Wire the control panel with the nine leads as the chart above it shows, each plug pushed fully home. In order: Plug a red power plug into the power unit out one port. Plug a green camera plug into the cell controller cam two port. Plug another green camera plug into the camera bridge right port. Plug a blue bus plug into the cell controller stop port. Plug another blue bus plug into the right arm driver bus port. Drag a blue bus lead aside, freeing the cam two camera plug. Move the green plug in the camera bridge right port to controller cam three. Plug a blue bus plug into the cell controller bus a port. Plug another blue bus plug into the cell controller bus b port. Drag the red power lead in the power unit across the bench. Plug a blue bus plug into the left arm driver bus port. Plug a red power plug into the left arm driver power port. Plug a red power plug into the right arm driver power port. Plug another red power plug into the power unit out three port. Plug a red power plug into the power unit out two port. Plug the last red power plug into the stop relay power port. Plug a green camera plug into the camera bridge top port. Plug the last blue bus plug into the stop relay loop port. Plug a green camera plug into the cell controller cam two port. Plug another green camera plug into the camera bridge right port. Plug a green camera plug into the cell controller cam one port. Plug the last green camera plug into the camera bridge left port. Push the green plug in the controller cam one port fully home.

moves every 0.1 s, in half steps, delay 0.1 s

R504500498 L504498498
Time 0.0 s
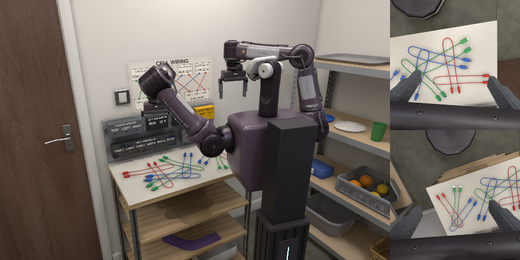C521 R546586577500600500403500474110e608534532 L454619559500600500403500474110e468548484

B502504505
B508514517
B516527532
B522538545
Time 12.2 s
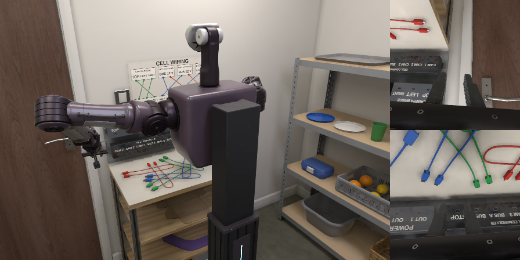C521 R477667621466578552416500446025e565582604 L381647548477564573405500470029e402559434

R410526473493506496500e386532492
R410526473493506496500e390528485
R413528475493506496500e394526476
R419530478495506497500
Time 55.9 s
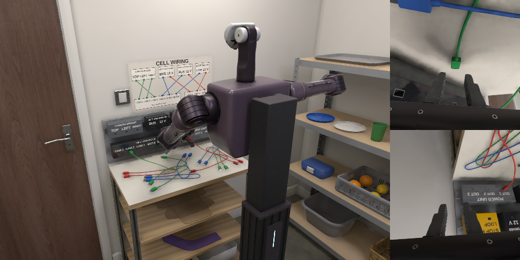C521 R574647656450564558424499435026e666573575 L452689637436575516476500403031e471624542

L484528500
L488522500
L491518500
L494512499
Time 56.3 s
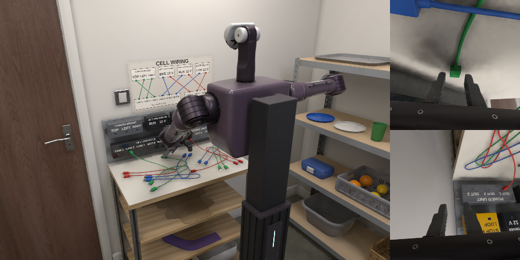C521 R573647656450564558424499435026e666573575 L449695638435574516475500403031e473623544

hold
L500500496
L500498496500500500469
hold
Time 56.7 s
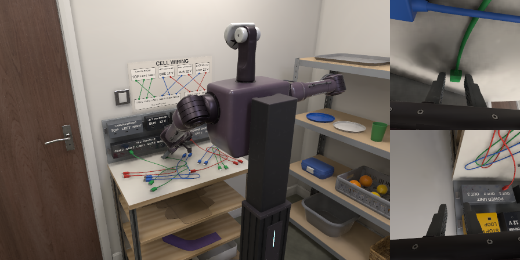C521 R573647656450564558424499435026e666573575 L449696638435574516475500403031e473623544

hold
hold
hold
hold
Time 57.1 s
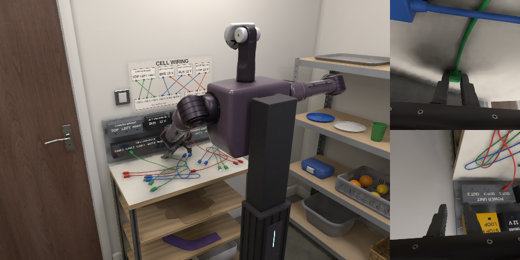C521 R573647656450564558424499435026e666573575 L449696638435574516475499403017e473623544

hold
hold
L502482497
L506466494
L510452487e476498489
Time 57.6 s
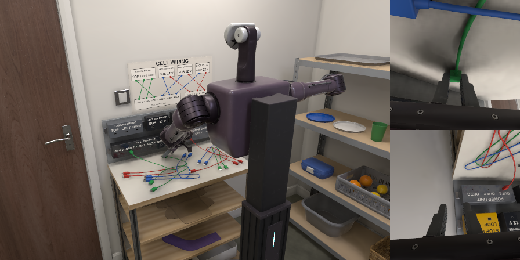C521 R573647657450564558424499435026e666573575 L449693638435574517475500403017e471624543

L514444478
L521442462
L528448445500500500500
L524450436500504500500
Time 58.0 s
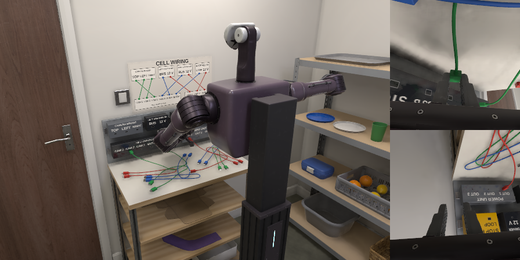C521 R573647657450564558424499435026e666573575 L454681630435574517474500403017e464627535

L514454434500510500500
L494454442498518499500
L473452453498526499500
L458450465498532499500
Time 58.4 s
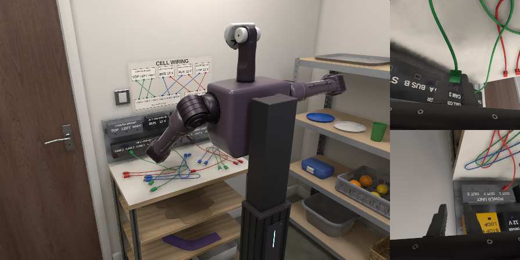C521 R574647656450564558424499435026e666573575 L454670619439575526461500408017e457632520

L450448470498536499500
L448446474501538498500
L448446474501538498500
L448446474500538500500
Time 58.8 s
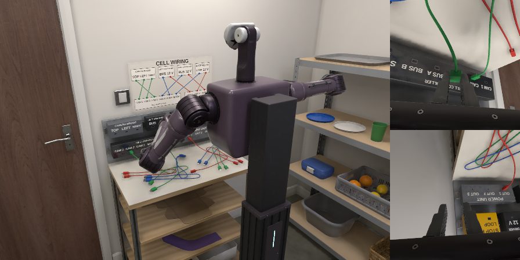C521 R573647656450564558424499435026e666573575 L443659613449575542437501423017e455637505

L447446475498538499500e540530486
L446446477498536499500e555528517
L445452479498532499500e561524543
L449466492498526499500e541508555
